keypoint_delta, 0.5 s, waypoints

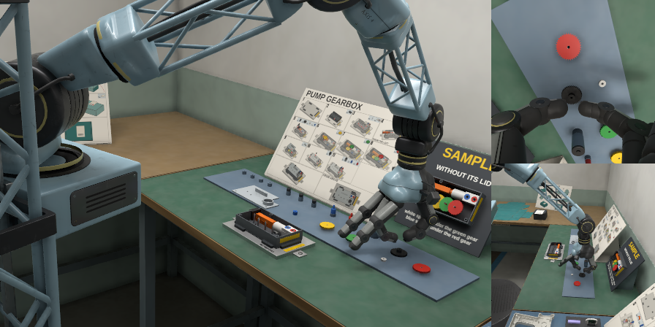R 376 537 1122, 1 100 0, -97 1 -24, 14, tips 0 -20 158, 30 124 157, 0 17 160, -30 124 157. Camera 579, 2 32 95, 100 -5 0

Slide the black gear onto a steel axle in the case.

R501523501506500501497500499t500500500i500500500m500500500r500500500
